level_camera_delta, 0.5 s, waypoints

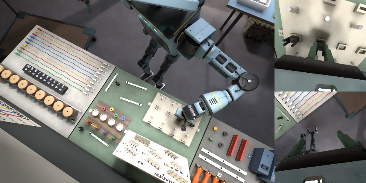R -313 726 766, 0 100 0, -66 0 75, 110. L 284 1059 153, -1 100 -3, -86 1 50, 24. Base. Camera 1107, 0 95 31, 100 0 0

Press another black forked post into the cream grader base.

R500501499500500500500 L500526500500500500477 B500500500
